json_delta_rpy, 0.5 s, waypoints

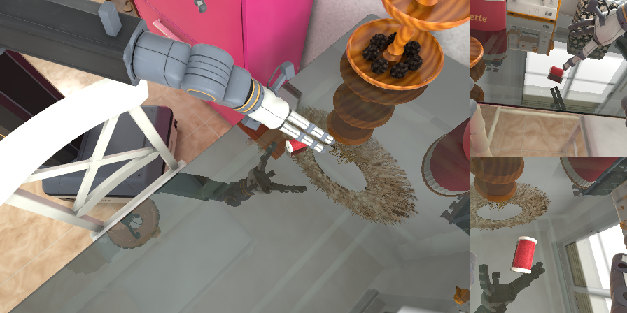R 798 -272 121, 65 10 -75, 54 -76 36, 126, tips 0 -75 146, 12 74 147, -12 68 151. L 647 7 214, 61 -71 -35, -72 -68 14, 126, tips 0 75 145, 12 -74 147, -12 -74 147. Camera 713 -570 625, -8 41 -91, 100 4 -6

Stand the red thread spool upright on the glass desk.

{"right": {"position": {"x": -17.6, "y": 4.5, "z": -25.2}, "rotation": {"roll": 5.5, "pitch": 4.5, "yaw": -7.2}, "grip": 0.77, "thumb": {"thumb_x": 0.0, "thumb_y": 17.4, "thumb_z": -0.6}, "index": {"index_x": 0.0, "index_y": -21.8, "index_z": -0.6}, "middle": {"middle_x": 0.0, "middle_y": -14.2, "middle_z": -4.7}}, "left": {"position": {"x": 0.0, "y": 0.0, "z": 0.1}}}
